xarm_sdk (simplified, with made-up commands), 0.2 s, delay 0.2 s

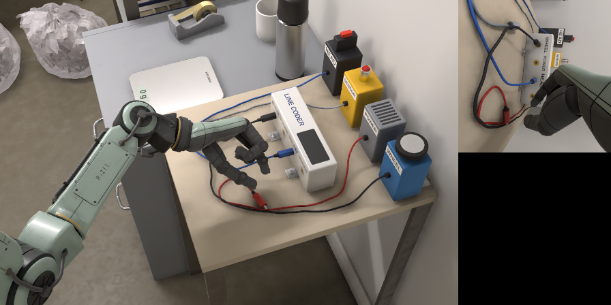R 455 369 67, 65 -48 -59, 62 78 4, 10, tips 20 36 149, 21 76 150, 8 52 89, -13 49 80. Camera 463 -297 1029, -5 60 -80, 100 3 -4
arm.set_servo_cartesian([454.7, 368.7, 66.8, 175.7, 53.9, 138.1])
arm.set_gripper_position(71)
arm.move_thumb(19.8, 35.6, 148.8)
arm.move_index(21.0, 76.4, 150.1)
arm.move_middle(8.0, 52.3, 89.5)
arm.move_ring(-13.4, 48.7, 79.7)

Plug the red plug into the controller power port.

arm.set_servo_cartesian([449.7, 357.2, 58.3, 176.0, 54.1, 128.8])
arm.set_gripper_position(73)
arm.move_thumb(19.8, 36.0, 148.9)
arm.move_index(20.6, 77.0, 150.1)
arm.move_middle(8.0, 52.3, 89.6)
arm.move_ring(-13.4, 48.1, 79.1)
